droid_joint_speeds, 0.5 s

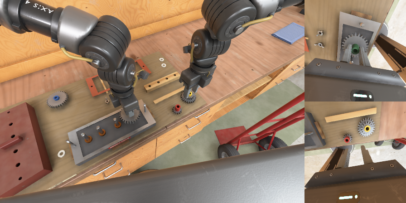R joints 114 32 -110 131 -71 11 -17, 412 -208 145, 0 0 -100, 42 -91 0, 35. L joints 110 3 -108 121 -65 9 -43, 386 34 113, 0 0 -100, -94 -35 0, 23. Torso joints 804. Base. Head -9 57. Camera 120 -11 566, 54 -9 -84, -16 -99 0

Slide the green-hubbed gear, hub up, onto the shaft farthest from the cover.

[0.00, 0.00, 0.00, 0.00, 0.00, 0.00, 0.00, 0.68, -0.05, -0.01, -0.03, -0.01, 0.01, -0.06, -0.01, 1.00, 0.000, 0.000, 0.000, 0.000, 0.00, 0.00]
